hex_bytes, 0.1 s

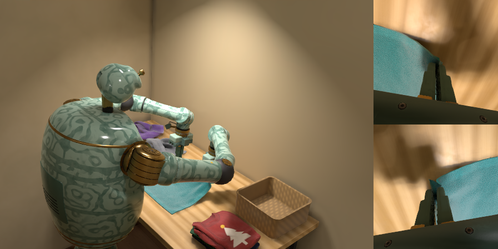R 163 949 1491, -8 99 -6, -75 -10 -65, 6. L 16 950 1671, -7 100 -6, 77 9 63, 4. Base. Camera 1041, 2 42 91, 100 -6 0

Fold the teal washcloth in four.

7FE7C8821800800800F02805841820800800800FFF800800800
